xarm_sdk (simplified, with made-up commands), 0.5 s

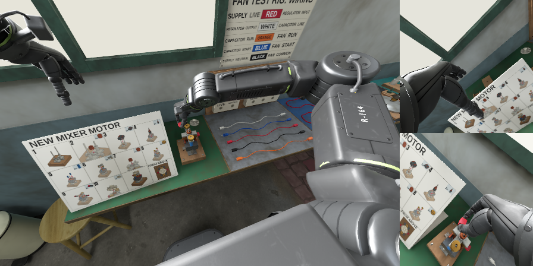R 503 -65 1030, -6 17 -98, 95 30 -1, 5, tips 13 26 104, 13 49 106, 6 38 53, -8 36 47, -19 35 43. L 500 177 1219, 0 0 -100, -100 0 0, 81, tips 13 10 103, 18 -89 104, 3 -90 105, -11 -90 102, -24 -88 86. Base. Camera 128 -24 1390, 63 -20 -75, -31 -95 0
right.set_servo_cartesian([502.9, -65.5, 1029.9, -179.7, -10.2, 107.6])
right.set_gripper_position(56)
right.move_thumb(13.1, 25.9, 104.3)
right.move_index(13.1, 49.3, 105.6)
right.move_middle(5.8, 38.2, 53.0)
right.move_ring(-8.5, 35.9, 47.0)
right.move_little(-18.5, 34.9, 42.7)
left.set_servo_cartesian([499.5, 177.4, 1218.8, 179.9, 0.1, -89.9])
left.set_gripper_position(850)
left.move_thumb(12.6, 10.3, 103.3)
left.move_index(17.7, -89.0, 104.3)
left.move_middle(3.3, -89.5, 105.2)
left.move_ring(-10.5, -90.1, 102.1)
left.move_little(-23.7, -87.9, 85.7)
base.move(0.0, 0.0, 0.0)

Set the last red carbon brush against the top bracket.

right.set_servo_cartesian([523.1, -31.6, 947.9, -180.0, -9.7, 87.7])
right.set_gripper_position(0)
right.move_thumb(14.1, 38.2, 100.3)
right.move_index(15.2, 36.9, 100.9)
right.move_middle(5.8, 38.2, 52.8)
right.move_ring(-8.6, 36.3, 47.5)
right.move_little(-18.0, 35.0, 43.3)
left.set_servo_cartesian([499.6, 177.9, 1218.6, 179.8, 0.0, -89.9])
base.move(0.0, 0.2, 0.0)
